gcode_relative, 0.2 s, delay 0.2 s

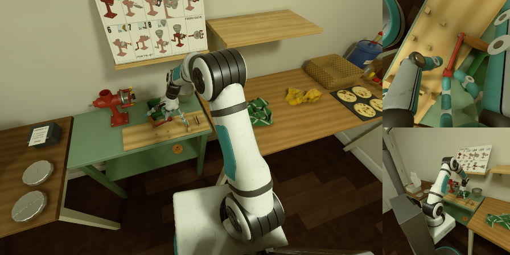R 619 221 89, -4 29 -96, 98 -17 -9, 30, tips 0 -23 147, 109 -35 133, 13 19 147, -14 19 147, -113 -37 129. Base. Head -9 54. Camera 15 176 789, 58 -10 -81, -16 -99 0

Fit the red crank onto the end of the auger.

G91 G1 X-0.7 Y-4.6 Z-4.7 A-2.6 B-3.0 C7.3 S31.0
